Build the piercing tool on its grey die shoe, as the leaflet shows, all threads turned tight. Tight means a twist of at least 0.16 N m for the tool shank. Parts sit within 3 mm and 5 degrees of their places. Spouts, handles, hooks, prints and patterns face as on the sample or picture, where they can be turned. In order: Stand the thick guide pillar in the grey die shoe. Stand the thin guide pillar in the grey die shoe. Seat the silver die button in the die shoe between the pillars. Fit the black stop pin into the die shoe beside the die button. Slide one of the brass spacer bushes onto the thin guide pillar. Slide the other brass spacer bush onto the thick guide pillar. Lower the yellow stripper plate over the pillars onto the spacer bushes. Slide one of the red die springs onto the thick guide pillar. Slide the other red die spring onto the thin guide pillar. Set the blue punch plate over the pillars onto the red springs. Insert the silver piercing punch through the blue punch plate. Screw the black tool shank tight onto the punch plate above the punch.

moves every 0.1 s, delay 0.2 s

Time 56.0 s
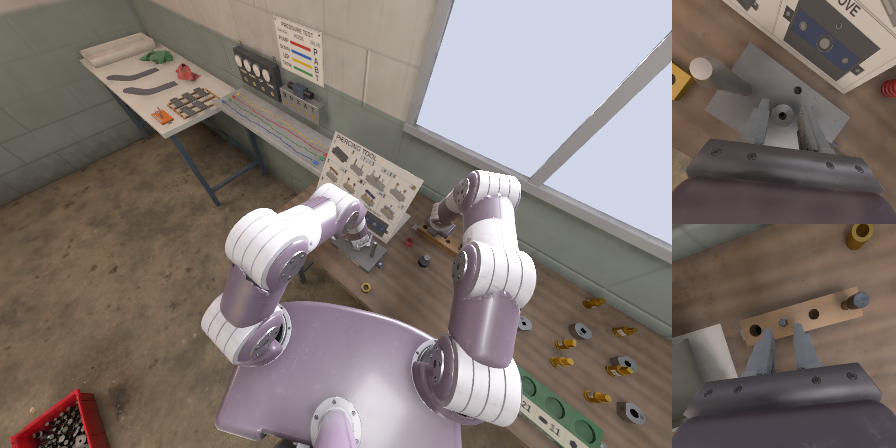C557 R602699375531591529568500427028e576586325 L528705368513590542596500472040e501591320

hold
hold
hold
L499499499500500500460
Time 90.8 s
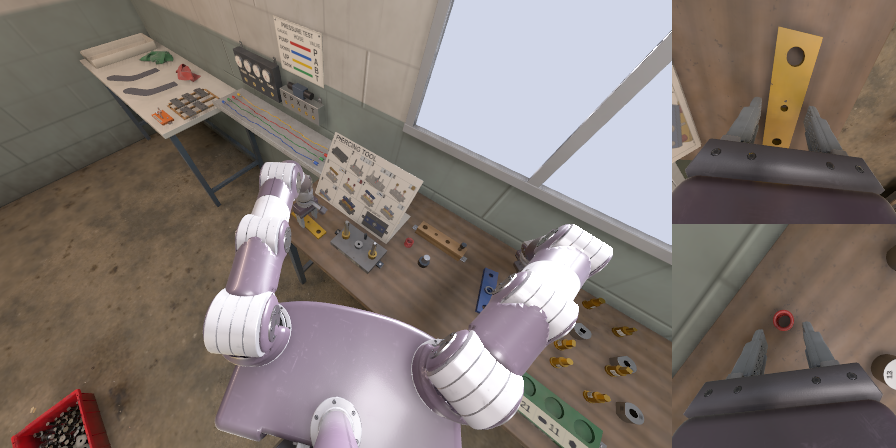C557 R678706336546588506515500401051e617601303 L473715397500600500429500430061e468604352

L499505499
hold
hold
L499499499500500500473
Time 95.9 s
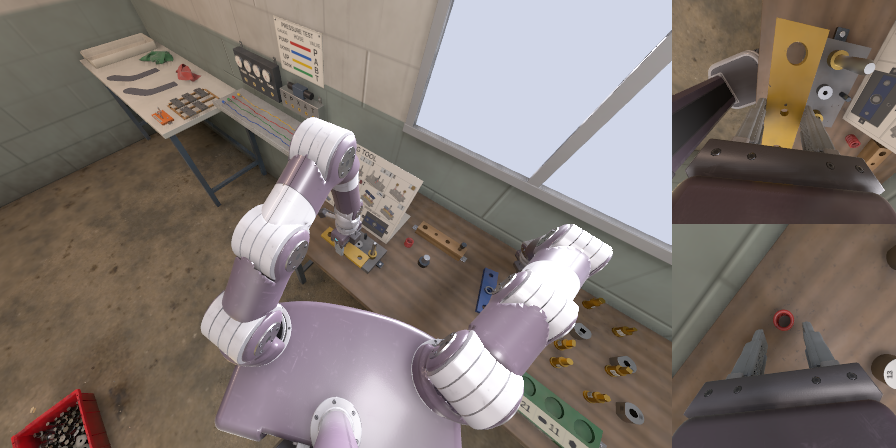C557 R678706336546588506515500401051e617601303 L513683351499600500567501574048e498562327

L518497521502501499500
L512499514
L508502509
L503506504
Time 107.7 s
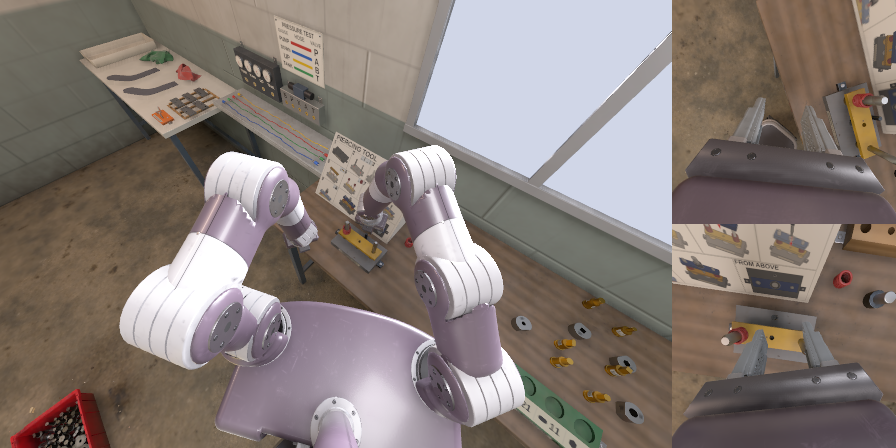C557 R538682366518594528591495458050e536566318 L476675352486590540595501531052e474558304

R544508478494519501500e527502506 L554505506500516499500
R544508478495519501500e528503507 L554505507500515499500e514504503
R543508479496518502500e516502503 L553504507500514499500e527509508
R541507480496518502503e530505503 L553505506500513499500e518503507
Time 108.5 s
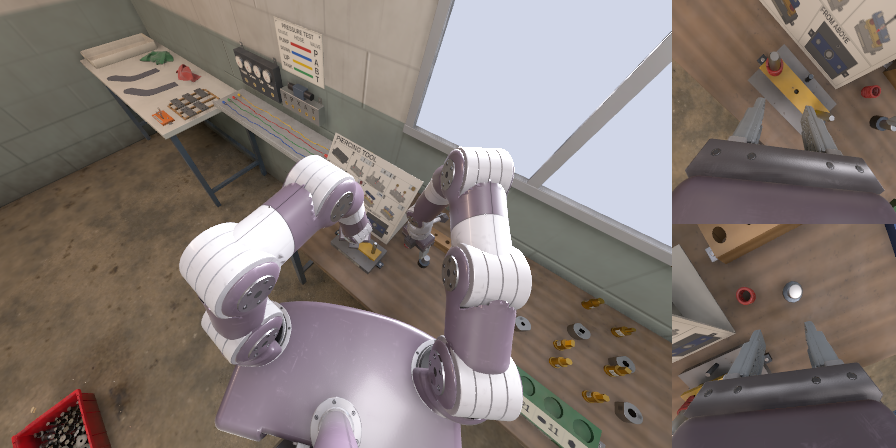C557 R576690349520598501555490417056e561569322 L522681358504591542599501489052e497566311

R539507481499518503500 L553506507500509499500
R538506482500519502500 L551508508500508499500
R538506482500519502500 L551510508500507499500
R537506482500518502500 L550512507501507499500
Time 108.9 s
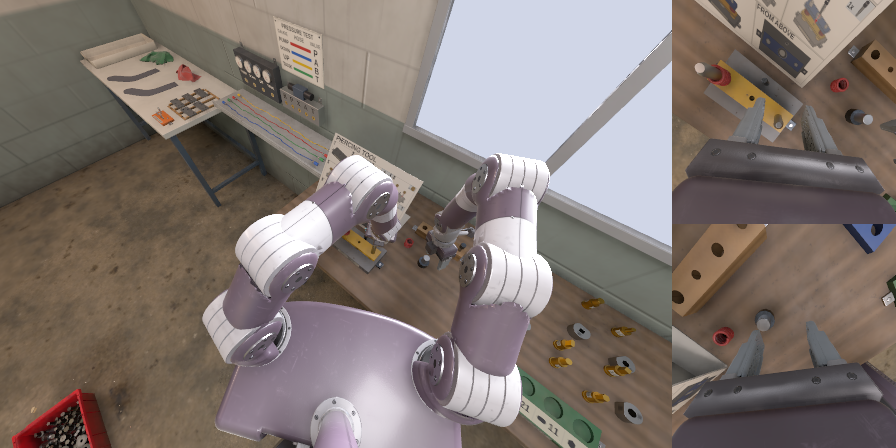C557 R593694341515599494529490405060e575571320 L545685361509591541597501475052e512570315

R538507482500518502500 L549516507501506499500
R538506483501518502500 L546521507501505499500
R539507483502519502500 L540528507500505499500
R539507483503519502500 L531532505500504498500
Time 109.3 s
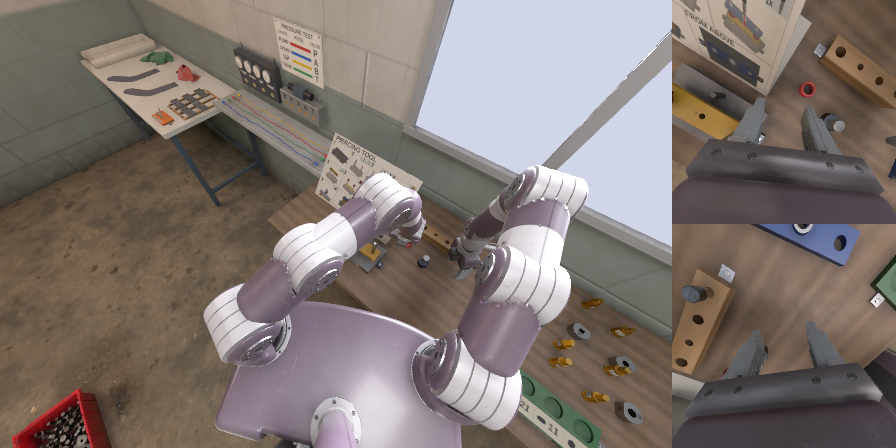C557 R611697334509599491502491400060e590575316 L566692364513591540594501467052e523581317

R540507483503518502500 L518528503
R540508482503518501500 L506520502
R540513482504518501500 L501510501
R537518484505516501500
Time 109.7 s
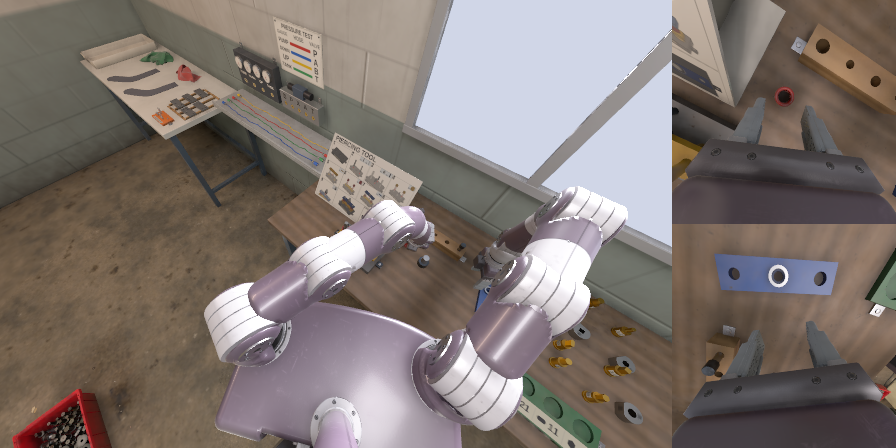C557 R628701326502600493474494404060e604580308 L578705366515591539593501462052e528600317

R525520490504511500500
R512518495503510499500
R504510498501524499500
R500502499500542499500
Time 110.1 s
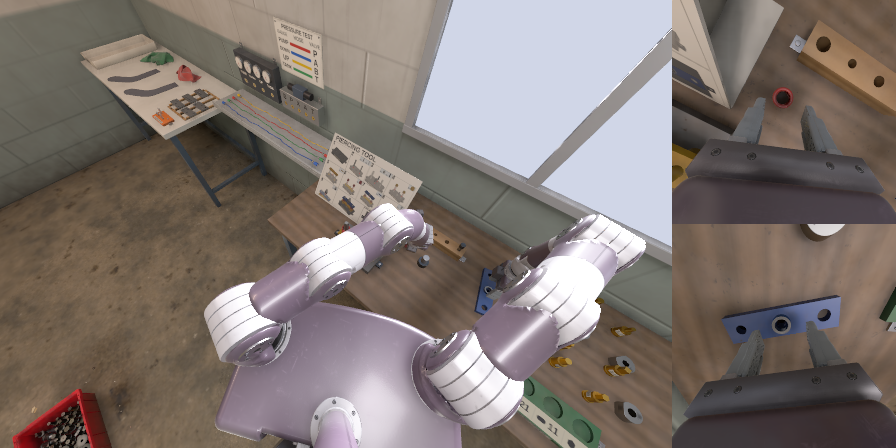C557 R642708321499600499455499411060e616589301 L578706366516591539593500462052e528604317

R498499500500549499500
R498499500500550500500
R499498499500550500500
R499498499500551500500
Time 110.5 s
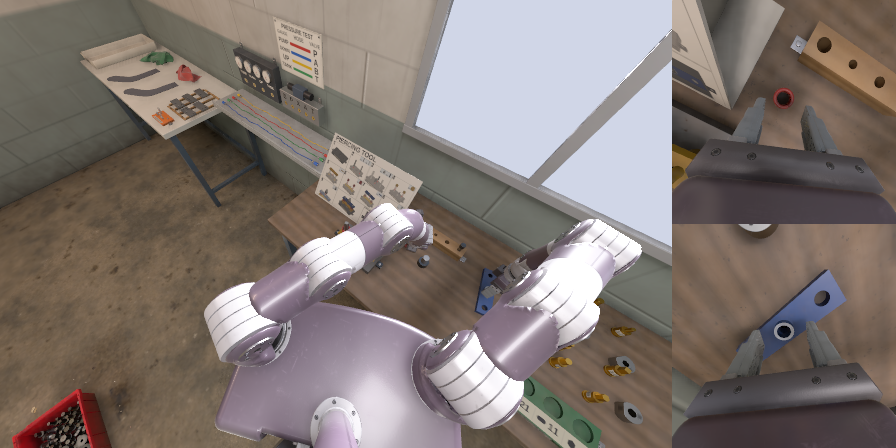C557 R643711321500600500411500455060e617592300 L578706366516591539593500462052e529603317

R499499499500551500500
R499499499500547500500
R499498500500529500500
R499498500
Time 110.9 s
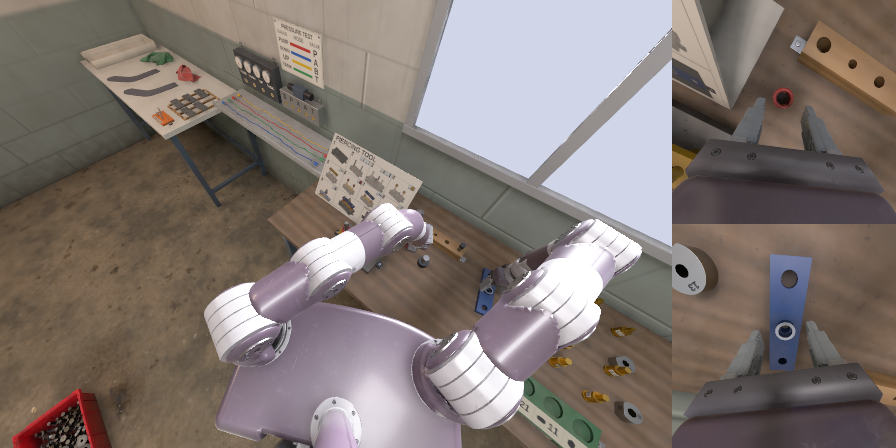C557 R643711321500600500405500530060e617592300 L578706366516591539593500462052e528604317

R499499499500501500500
hold
hold
hold
R497498500 L498499499
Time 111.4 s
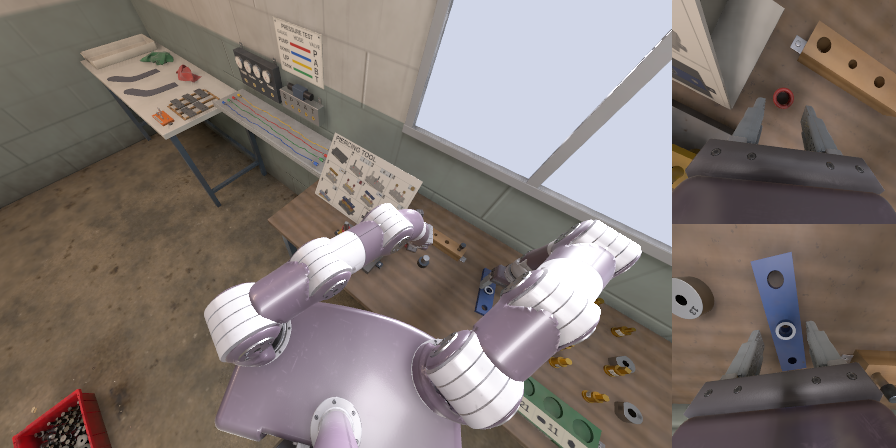C557 R643711321500600500411500546060e617592300 L578706366516591539593500462052e529603317

L497499499
hold
R498499499
hold
hold
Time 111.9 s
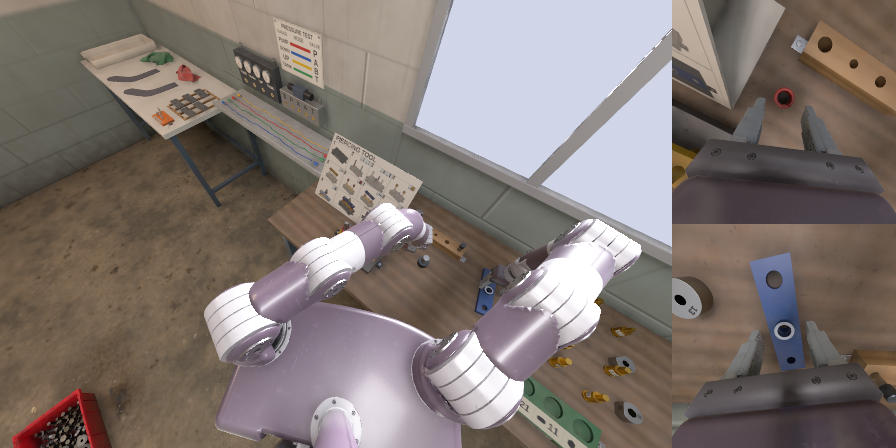C557 R643711321500600500411500546060e617592300 L578706366516591539593500462052e528603317

L500505503
L501511507
L502517510
L503520510
L502515505
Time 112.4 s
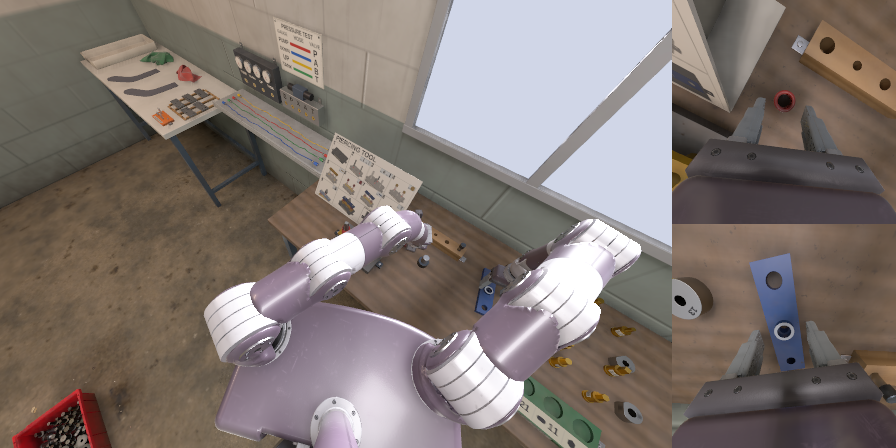C557 R643711321500600500411500546060e617592300 L578709368516591539593500462052e528607318

L500509501501500500500
hold
hold
L498499499
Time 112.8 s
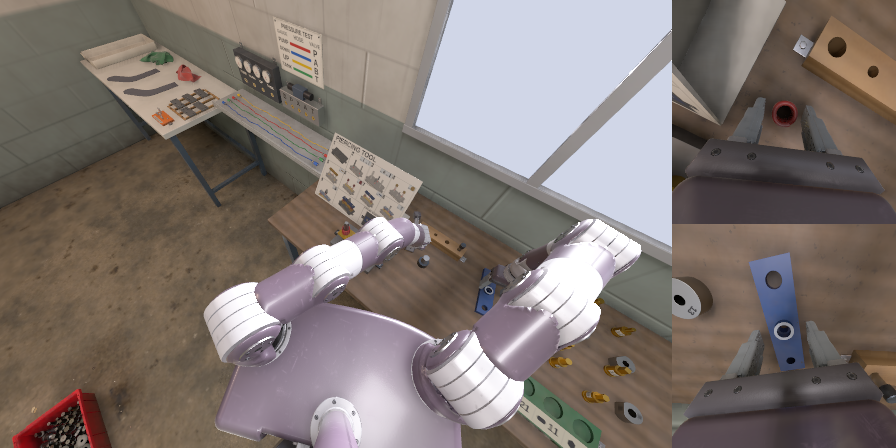C557 R643711321500600500411500546060e617592300 L579716371515591539593501462052e527618318

L498499499500500500467
hold
hold
hold
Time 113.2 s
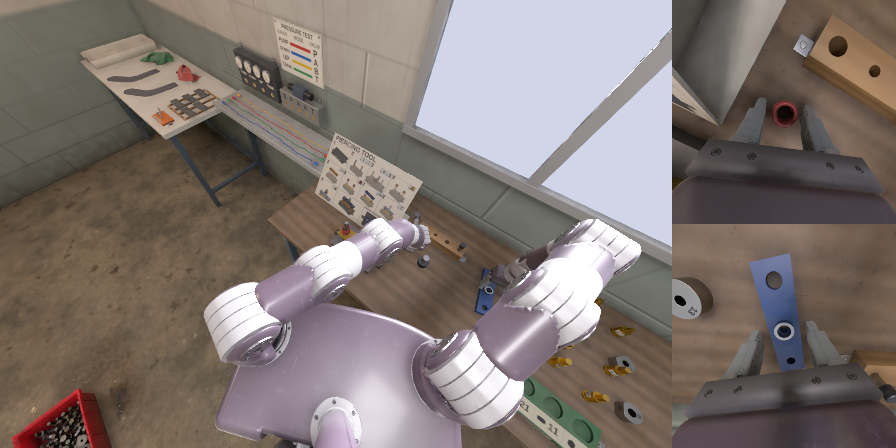C557 R643711321500600500411500546060e617592300 L579716371515591540593501463034e527619318

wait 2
L499494499
L498487499
L495472498
L492459496
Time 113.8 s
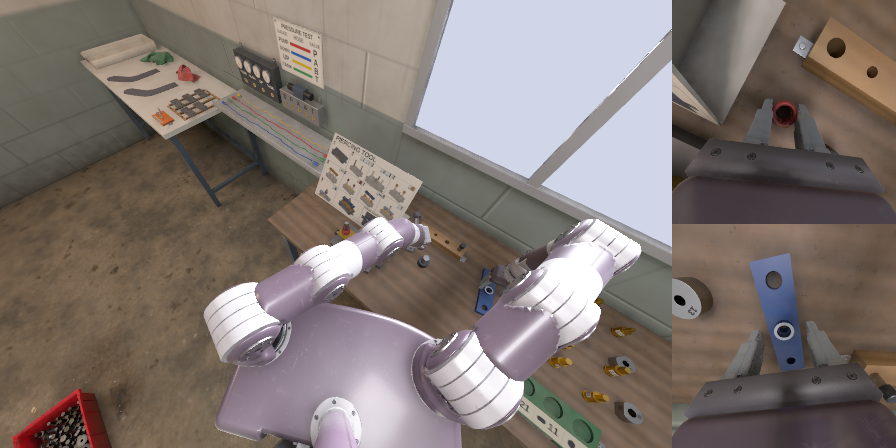C557 R643711321500600500411500546060e617592300 L579716371515591540593501463032e527618318

L483454492
L474455489500499500500
L465461486500498500500
L458467484499497501500
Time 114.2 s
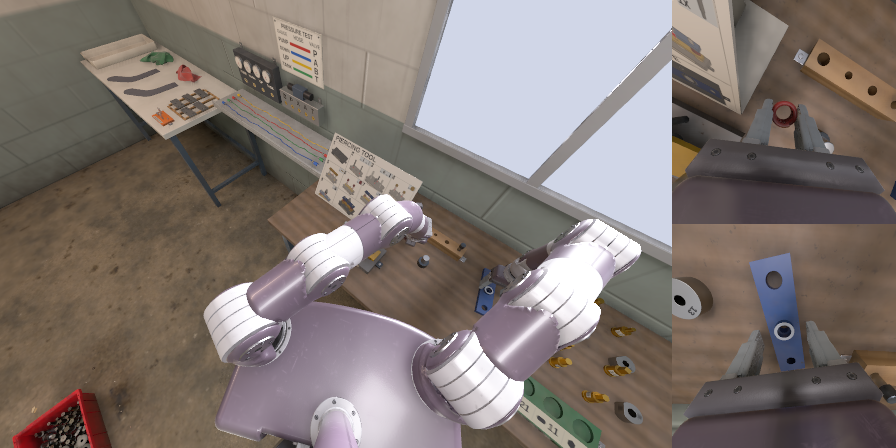C557 R643711321499600500411500546060e616592300 L575698369516590540593500462032e527598319

L454473482499497501500
L452477481500496501500
L451481480500496501500
L454485481499496501500
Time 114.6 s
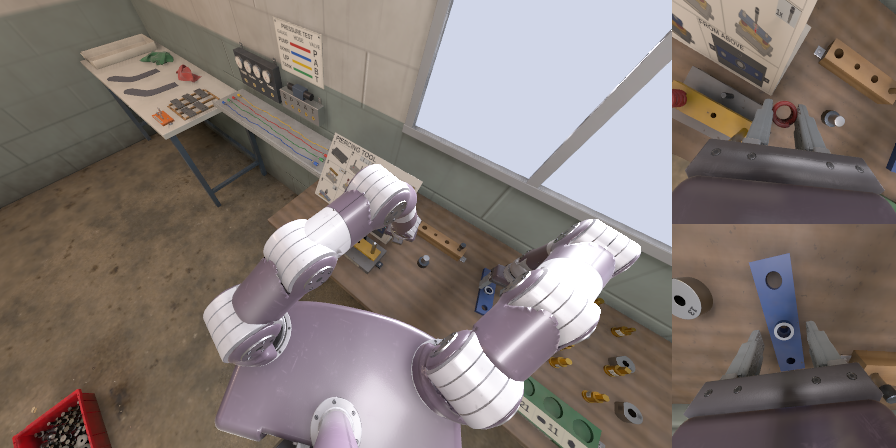C557 R643711321499600500411500546060e617592300 L558685363515590540594500466032e520576317

L465494486499496501500
L477502491
L488503495
hold
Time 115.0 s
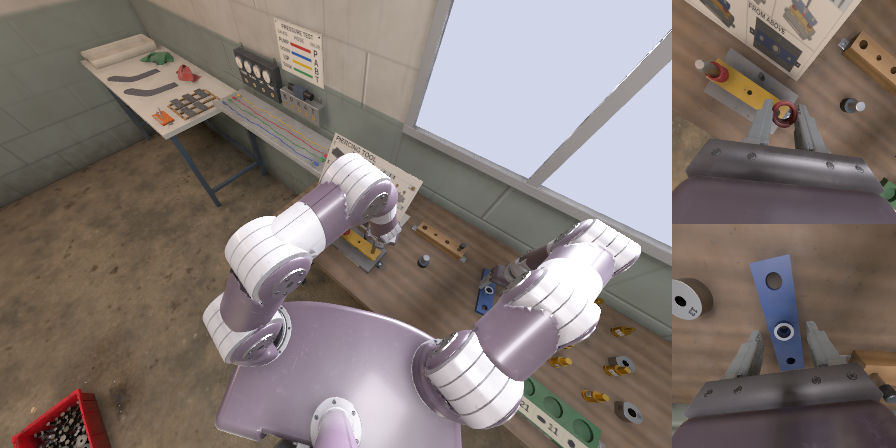C557 R643711321500600500411500546060e617592300 L542680357512591541596500471032e510566312

hold
hold
L497504498
L496509498
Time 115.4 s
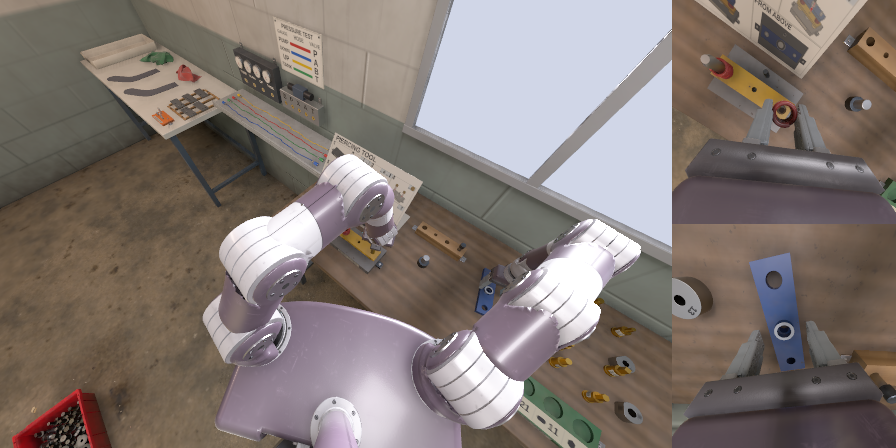C557 R643711321500600500411500546060e617592300 L540681356512591540596501471032e508567312

L497513499
L498516499500500499500
L499522499
L499528499
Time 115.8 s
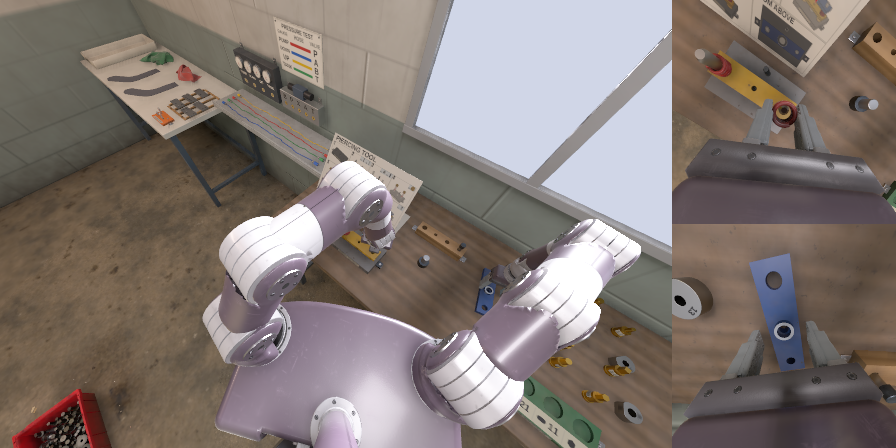C557 R643711321500600500411500546060e617592300 L539686355512591540596501471032e509570312

L499529499
L499525499
L499517499
L499509499
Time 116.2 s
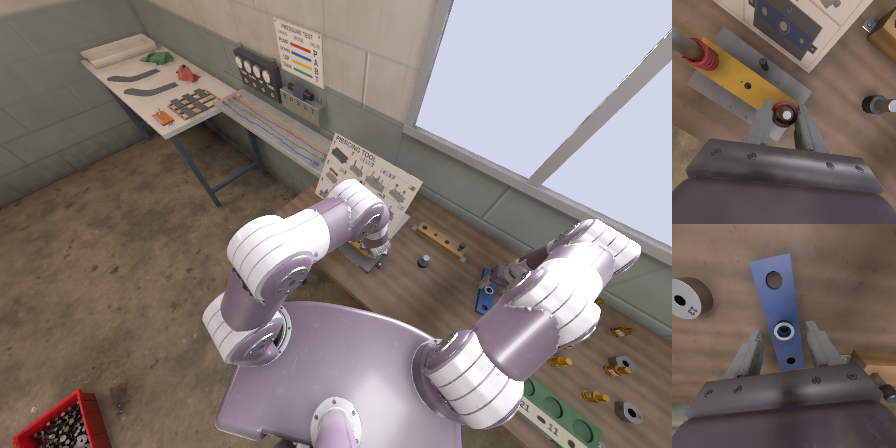C557 R643711321500600500411500546060e617592300 L539698356512591540596500471032e510581313

L498503499
hold
hold
L499500499
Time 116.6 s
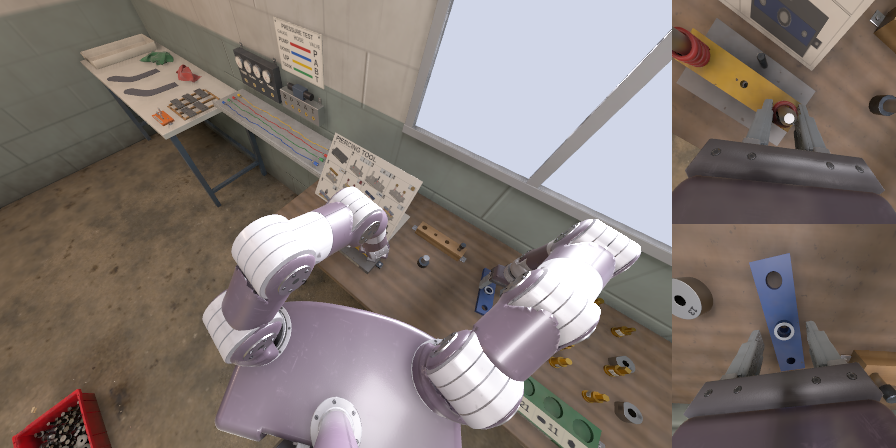C557 R643711321500600500411500546060e617592300 L539702356512591541596500471032e510586313

hold
R499501500 L499500499500500500512
R500507502500500499500
R501512502
R500516501
R500515500 L499498500
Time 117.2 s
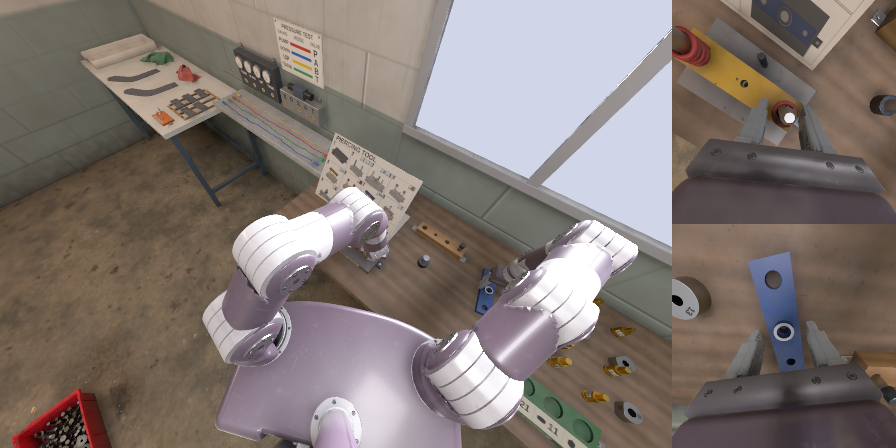C557 R643713322500600500411500546060e617594301 L539702355512591541596500471044e510586313

R499510499
R498504499
hold
R499499499
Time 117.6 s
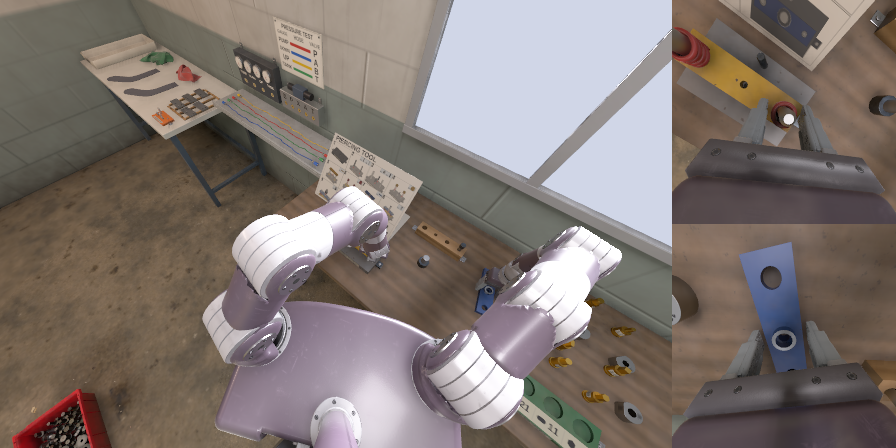C557 R643719322500600500411500546060e617600301 L539702356512591541596500471044e510586313

R499499499500500500474
hold
hold
hold
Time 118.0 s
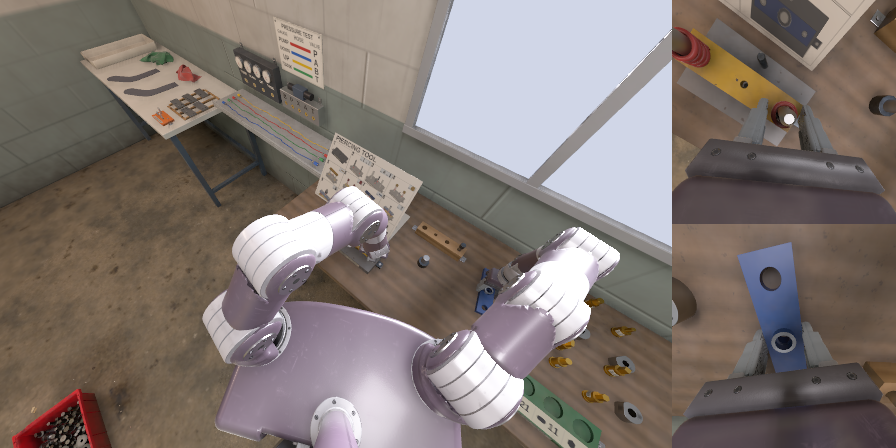C557 R643720322500600500411500546048e617601301 L539702356512591541596500471044e510586313

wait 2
R499494500 L499495499
R498488500500501500500 L499489499
R495477501500507500500 L498480499
R489469501500514499500 L497471498
R479465502500517499500 L497466498
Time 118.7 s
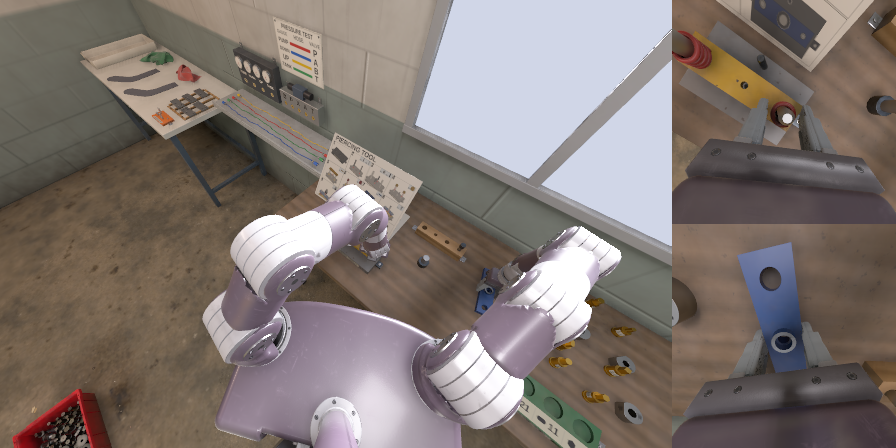C557 R643719322500600500411500546048e617599301 L539700355512591541596500471044e509584313

R470467504500518500500 L494466498500499500500
R463474506500518501500 L479472497500496500500
R458479508500519500500 L463479496500493500500
R453482508500519500500 L452487495500491500500e475484495
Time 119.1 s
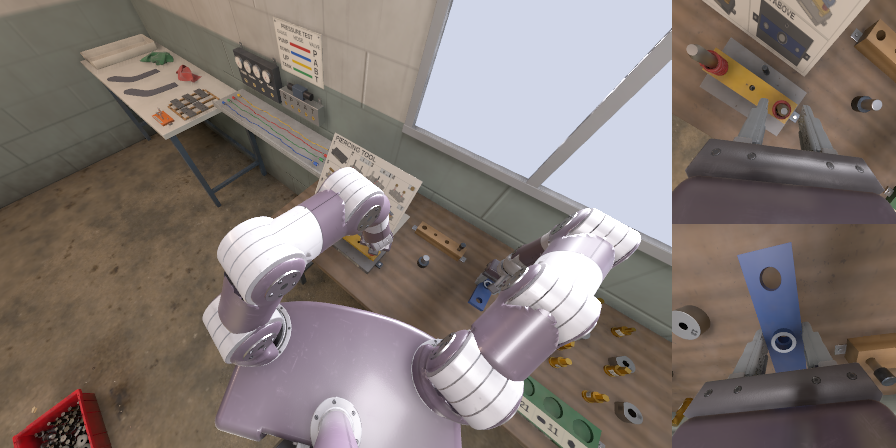C557 R637708323501600500423501564048e612585303 L539688355512590541596500471044e507571311

R450484508500518500500 L446493495500490500500e475488497
R447486508500518500500e483489508 L445496494500488501500e473493496
R446487509500518500500 L445497494500487501500e474494495
R445487509500517500500 L446497494500486501500e475495496
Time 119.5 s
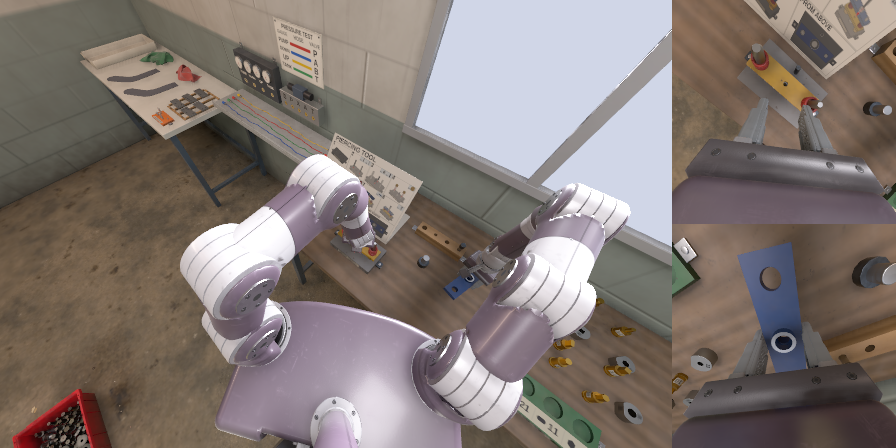C557 R615700327501600500448501585048e600576308 L520679354508590542599499483044e496564308

R445487509500517500500 L445497494500485500500
R445487508500516501500 L445497493500484500500
R445487509500515501500 L445497493500483501500
R445487509500515500500 L446497493500482501500
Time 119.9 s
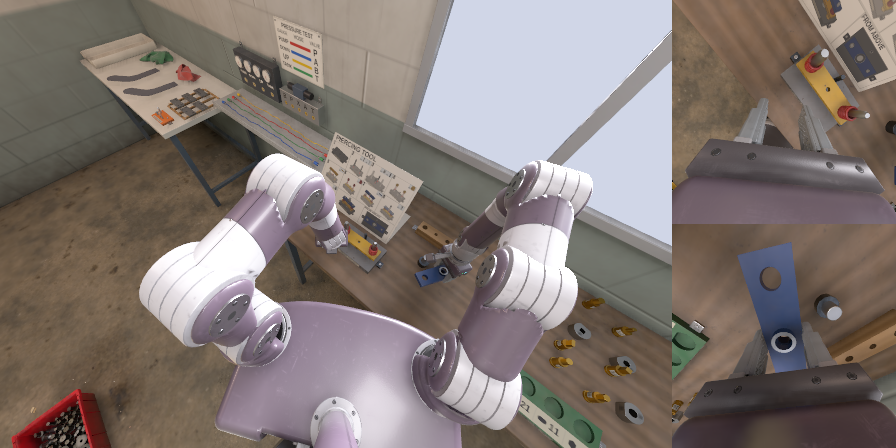C557 R595696330501600500470500595048e584570315 L500678352500590543600499501044e483561305

R446487509500515500500 L448497493500482501500e482495504
R446488509500515500500e477493503 L449497493500482501500e484493511
R446488509501515500500e458496499 L451498494500481501500
R445488509501515499500 L452498494500481501500
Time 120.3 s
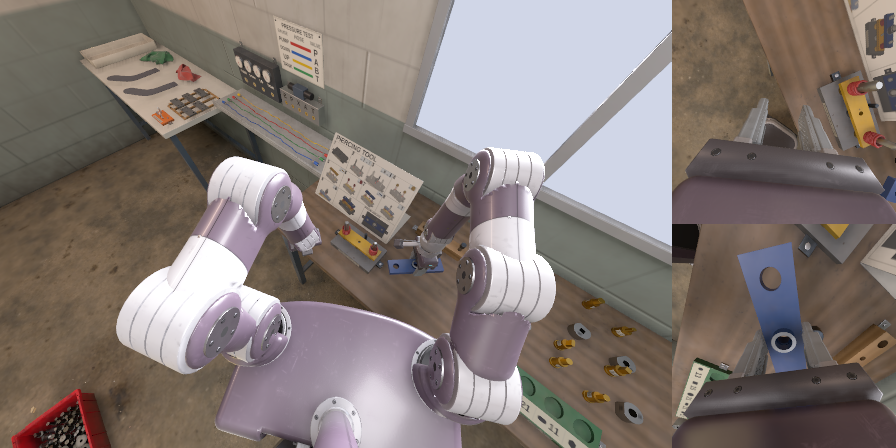C557 R569692335501600500498500600048e566566318 L475677350489591541596499529044e474559303

R445486509500516500500 L453496493500482501500
R445486509500517501500 L455496493500483501500
R446487509501517501500 L458497494500484501500
R447488509501517500500 L467498495500487501500
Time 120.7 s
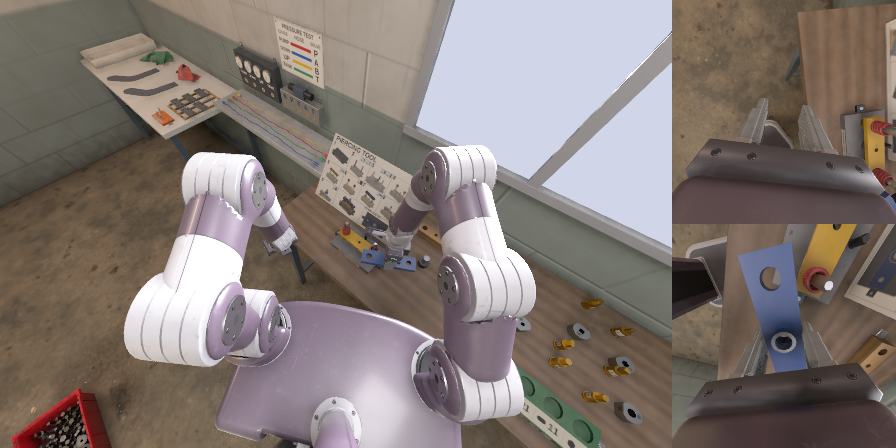C557 R545688338501600499522500597048e548564317 L454676347478591536584499554044e465557304

R448488509500518500500 L477498496500490501500
R449490510501518501500 L488498497
R454494508501517501500 L496499497
R468499505501514501500 L500499498
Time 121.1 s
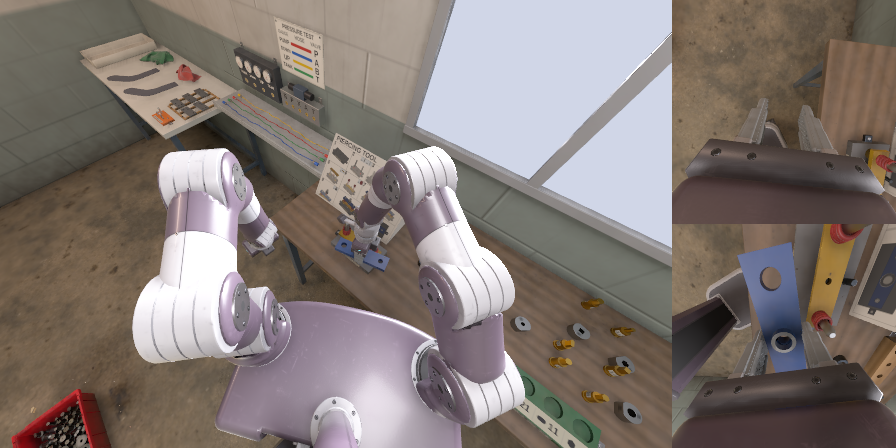C557 R525684342502600499545500589048e533564314 L441675346472591531573499568044e459557306

R483502502501509501500
R493501501
R498498500500501500500
hold
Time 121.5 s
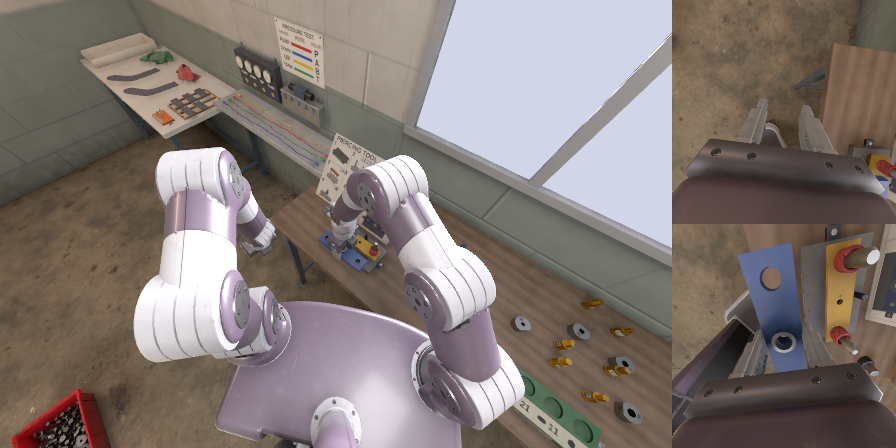C557 R508685345501600500566500575048e525568313 L439675345471591530572500570044e459557306

hold
hold
hold
R502496499 L502499499
R503496498 L503499498
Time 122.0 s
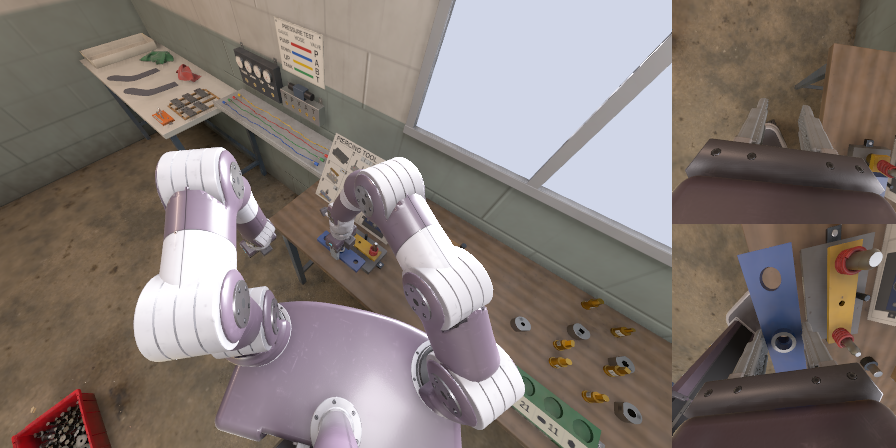C557 R507685345501600500566500575048e524568313 L438675345470591530572500570044e459557306

hold
hold
hold
R507496506
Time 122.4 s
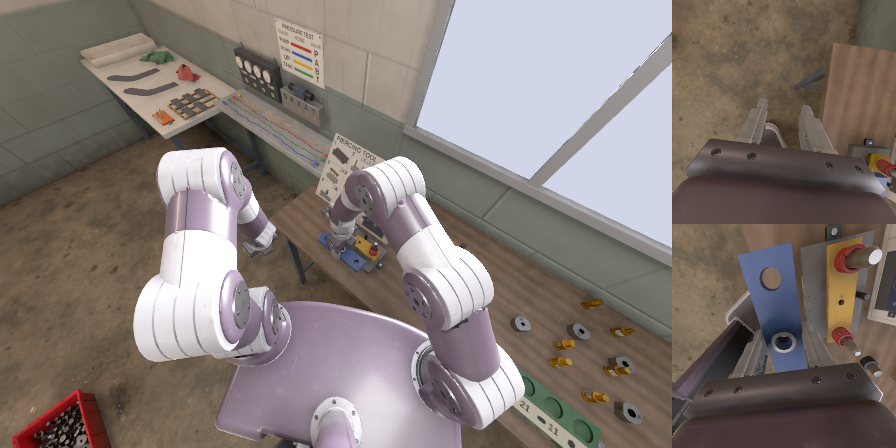C557 R507685345501600500566500575048e524568313 L439675345470591530572500570044e459557306

R514495514500500501500
R523495523
R530495530
R530495530501500501500
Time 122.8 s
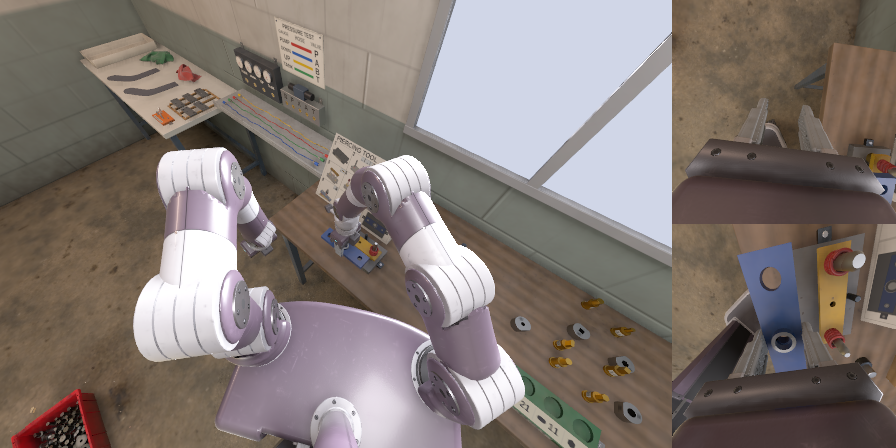C557 R511685348500600499566500575048e527569315 L439675345471591530572500570044e459557306

R527495526
R521495519
R514497513
R508501507500500500500
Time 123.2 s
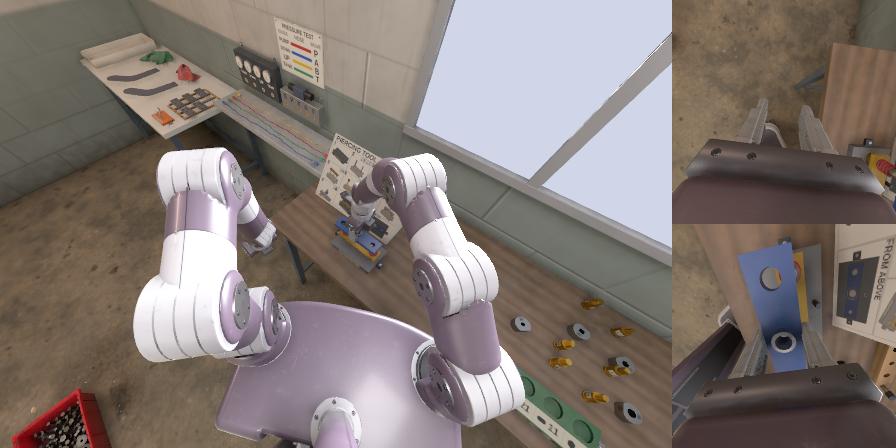C557 R523685362499600499566501575048e536572320 L439675345470591530572500570044e459557305

R503506502
R501508500
R501509499
R501512499
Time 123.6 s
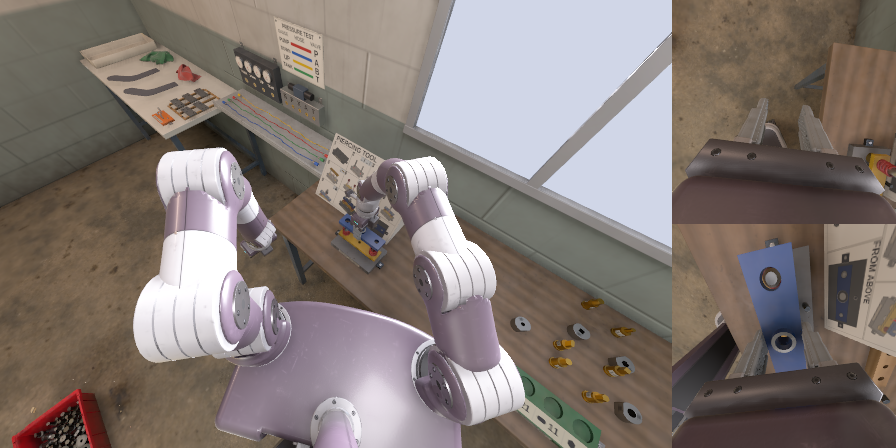C557 R526688366499600499566501575048e538576323 L439675345470591530572500570044e459557305

R501514499
R500511499
R500506499
hold
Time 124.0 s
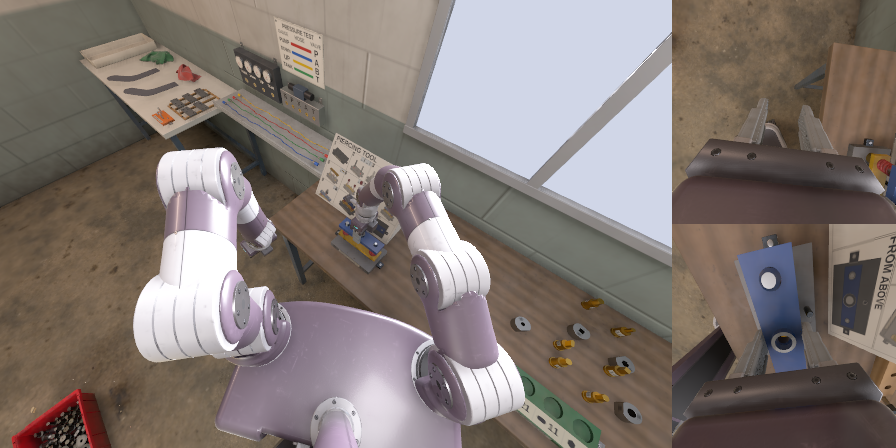C557 R526694366499600499566501575048e538582325 L439675345470591530572500570044e459557305

hold
R501497499
hold
R501496499
hold
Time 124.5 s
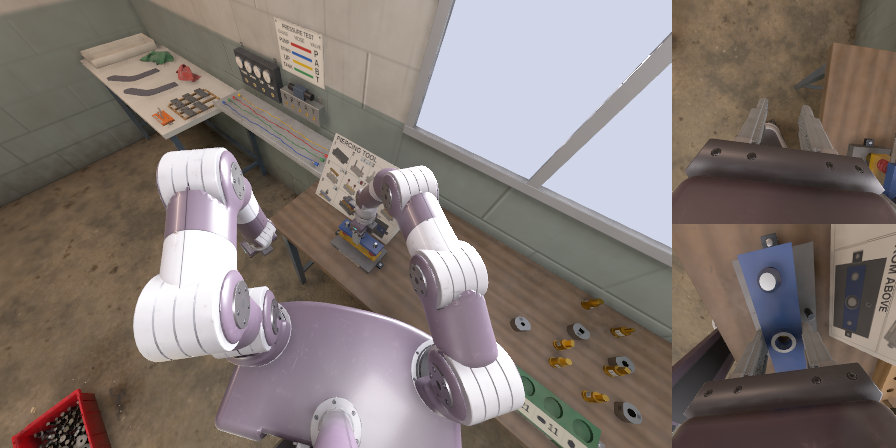C557 R526696366499600499566501575048e538583325 L439675345470591530572500570044e459557306

hold
hold
R501499499500500500512
hold
R501500498
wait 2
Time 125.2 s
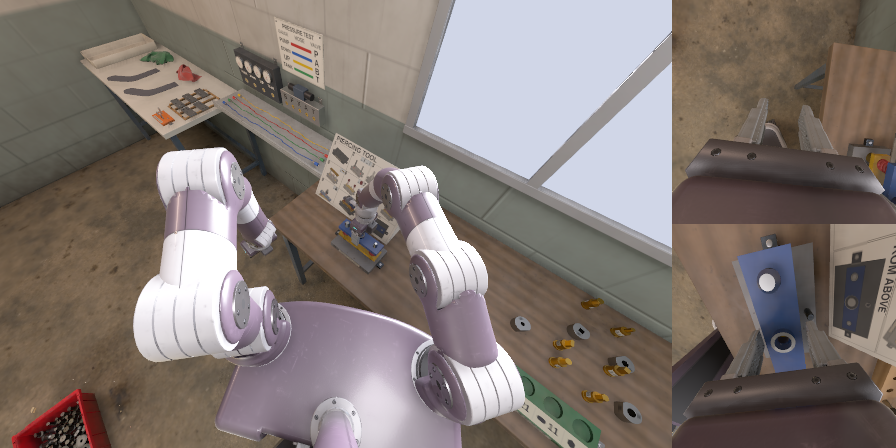C557 R526696366499600499566501575060e538584326 L439675345470591530572500570044e459557306

hold
hold
R500493498
R500486499
R501482499
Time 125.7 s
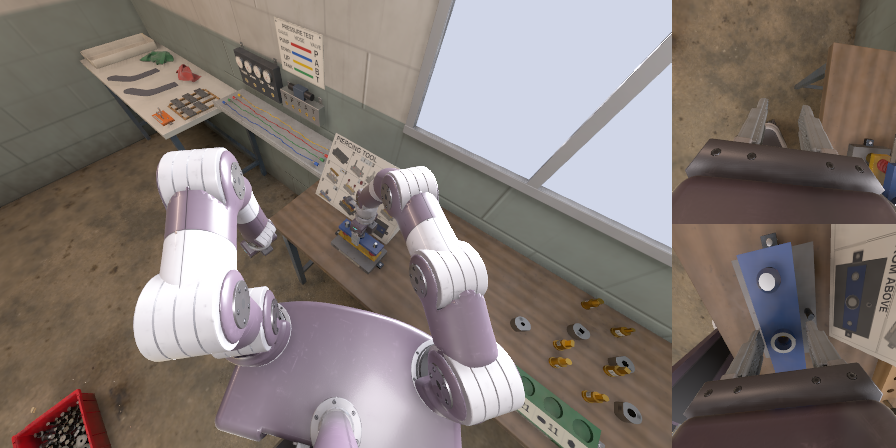C557 R526697366499600499566501575060e538584326 L439675345470591530572500570044e459557306

R501482499500499500500
R501488498500483500500
R501495498501463501500
R501499499501453501500
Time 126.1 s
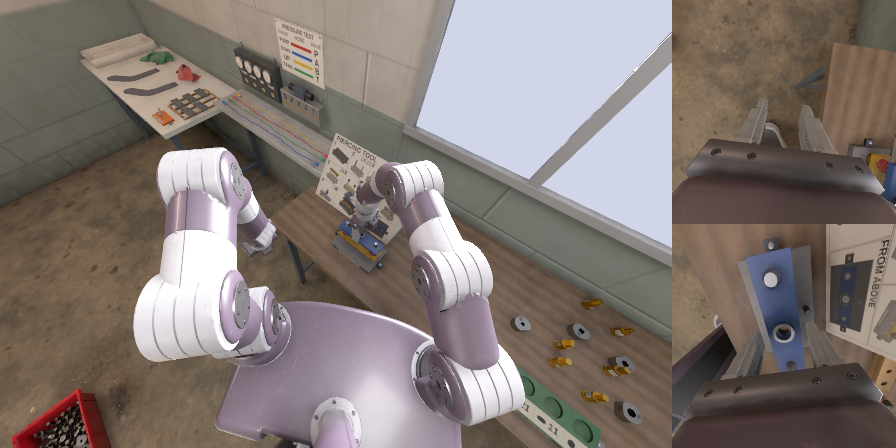C557 R526691366499600499566501575060e538579324 L439675345470591530572500570044e459557306

R501499499500451500500
R500499499500451500500
R500499499501450501500
R501499499501450501500
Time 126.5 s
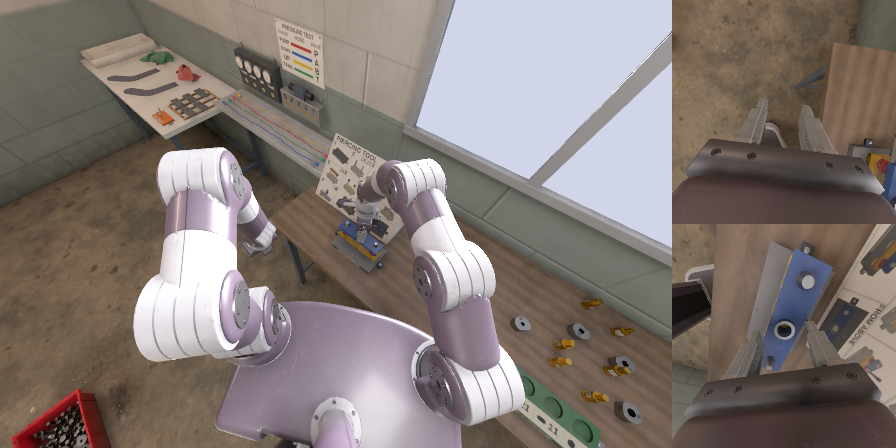C557 R526689366499600499507501600060e538578324 L439675345470591530572500570044e459557306

R501499499501451500500
R501499499501451500500
R501499499500451500500
R501499499500451500500
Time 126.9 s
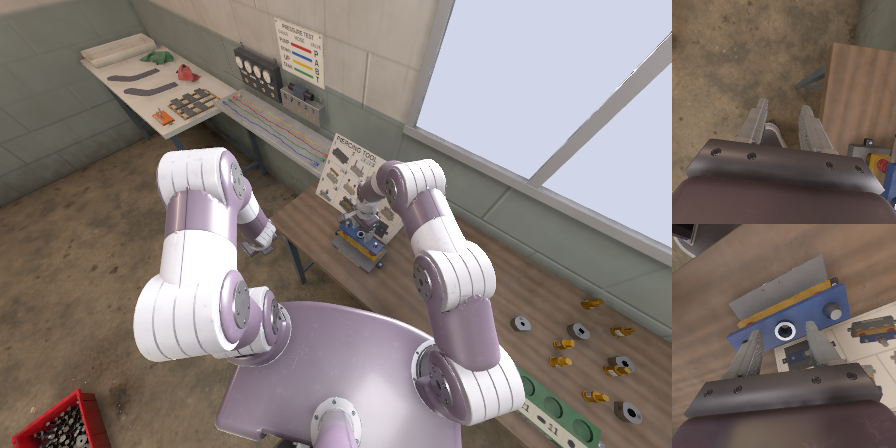C557 R526689366499600500436500577060e538578324 L439675345470591530572500570044e459557306

R500499499501451501500
R500499499501450501500
R501499498500450500500
R501499498500451500500
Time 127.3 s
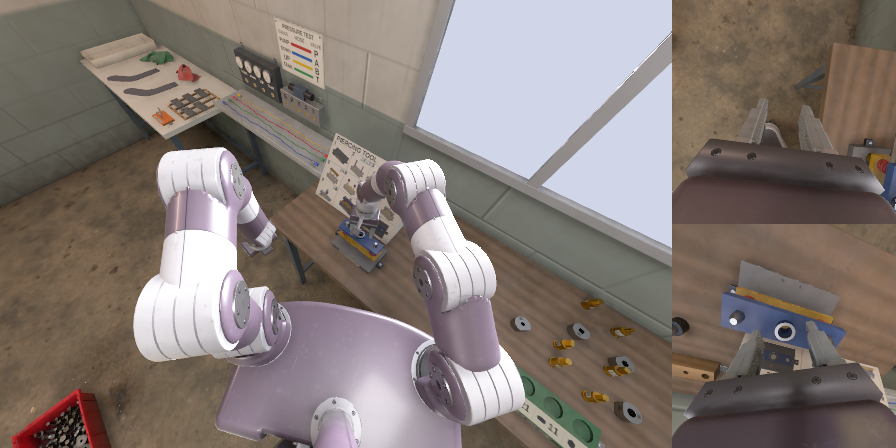C557 R526689366499600500401499512060e538578323 L439675345470591530572500570044e459557306

R501499499501452500500
R502495499501466500500
R505490498500482499496
R517487497499488496500
